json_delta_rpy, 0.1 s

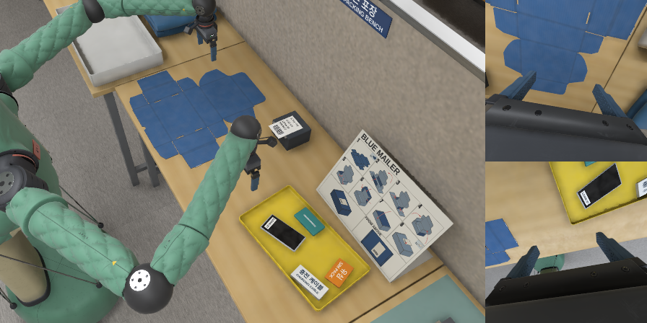R 718 -462 242, 0 0 -100, 0 -100 0, 110. L 894 168 226, 0 0 -100, 0 100 0, 110. Base. Camera 286 -1200 1421, 30 53 -79, 87 -49 1

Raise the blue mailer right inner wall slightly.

{"right": {"position": {"x": -0.6, "y": -1.5, "z": -0.2}}, "left": {"position": {"x": -0.6, "y": -1.5, "z": 0.8}}, "base": {"forward": 0.1, "left": 0.0, "turn_left": 0.0}}
